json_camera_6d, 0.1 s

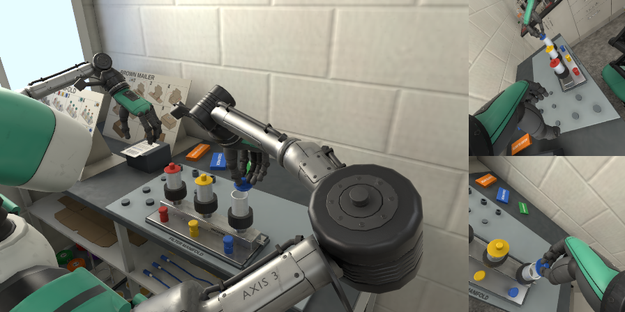R 16 49 729, 3 89 45, 57 -39 72, 5, tips 15 37 124, 21 55 125, 4 58 125, -13 51 121, -28 54 110. L -277 -55 955, 3 89 46, -91 -17 38, 70, tips 15 -4 125, 21 -89 125, 4 -90 126, -13 -90 122, -27 -90 109. Base. Camera 564, -2 -89 -45
{"right": {"position": [0.016, 0.049, 0.729], "rotation": [-0.820, -0.239, 0.520, 0.572, -0.386, 0.724], "gripper": 0.005, "thumb": [0.015, 0.037, 0.124], "index": [0.021, 0.055, 0.125], "middle": [0.004, 0.058, 0.125], "ring": [-0.013, 0.051, 0.121], "little": [-0.028, 0.054, 0.110]}, "left": {"position": [-0.277, -0.055, 0.955], "rotation": [-0.421, 0.429, -0.799, -0.907, -0.175, 0.384], "gripper": 0.070, "thumb": [0.015, -0.004, 0.125], "index": [0.021, -0.089, 0.125], "middle": [0.004, -0.090, 0.126], "ring": [-0.013, -0.090, 0.122], "little": [-0.027, -0.090, 0.109]}, "base": [0.000, 0.000, 0.000]}

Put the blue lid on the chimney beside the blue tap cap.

{"right": {"position": [0.010, 0.051, 0.729], "rotation": [-0.821, -0.241, 0.518, 0.571, -0.382, 0.727], "gripper": 0.000, "thumb": [0.016, 0.047, 0.121], "index": [0.021, 0.050, 0.123], "middle": [0.004, 0.055, 0.124], "ring": [-0.013, 0.051, 0.121], "little": [-0.028, 0.054, 0.110]}, "left": {"position": [-0.276, -0.055, 0.955], "rotation": [-0.421, 0.429, -0.799, -0.907, -0.175, 0.384], "gripper": 0.070, "thumb": [0.016, -0.005, 0.125], "index": [0.021, -0.090, 0.125], "middle": [0.004, -0.090, 0.126], "ring": [-0.013, -0.090, 0.122], "little": [-0.027, -0.091, 0.109]}, "base": [0.000, 0.000, 0.000]}
